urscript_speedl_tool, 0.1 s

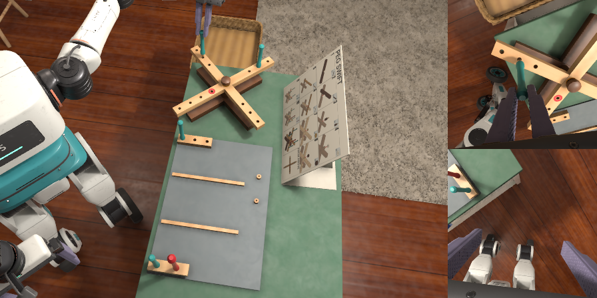R -371 844 124, 0 100 0, -78 0 -63, 128. L -56 945 981, -10 95 -28, 94 0 -35, 17. Base. Camera 1172, 2 88 47, 100 -2 0

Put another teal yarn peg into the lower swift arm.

speedl(in_tool([0.000, 0.000, 0.000, 0.00, 0.00, 0.00]), a=5) # right
rq_move(0) # right
speedl(in_tool([0.017, -0.011, 0.024, 0.00, 0.00, 0.00]), a=5) # left
rq_move(254) # left
set_base([0.000, 0.000, 0.00])
